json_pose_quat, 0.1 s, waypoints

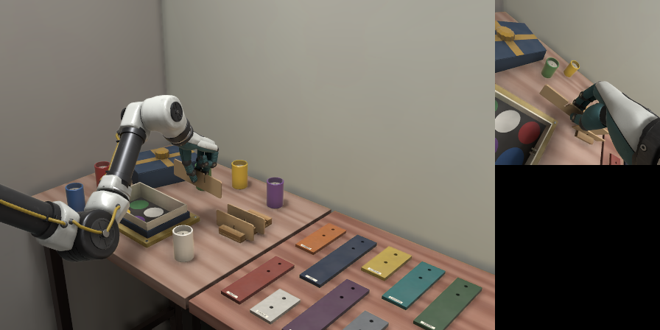R 591 -450 123, 1 0 -100, 88 -48 1, 0, tips 16 39 124, 24 55 125, 7 53 125, -10 41 60, -22 40 55. Base. Camera -662 -854 758, 89 20 -42, 22 -98 0
{"arm": {"position": [0.591, -0.450, 0.123], "rotation": [0.003, 0.861, 0.508, 0.003], "gripper": 0.000, "thumb": [0.016, 0.039, 0.124], "index": [0.024, 0.055, 0.125], "middle": [0.007, 0.053, 0.125], "ring": [-0.010, 0.041, 0.060], "little": [-0.022, 0.040, 0.055]}, "base": [0.000, 0.000, 0.000]}

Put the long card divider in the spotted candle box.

{"arm": {"position": [0.576, -0.374, 0.124], "rotation": [0.001, 0.855, 0.519, -0.003], "thumb": [0.016, 0.044, 0.123], "index": [0.024, 0.053, 0.125], "middle": [0.006, 0.050, 0.124], "little": [-0.021, 0.040, 0.056]}, "base": [0.000, 0.000, 0.001]}
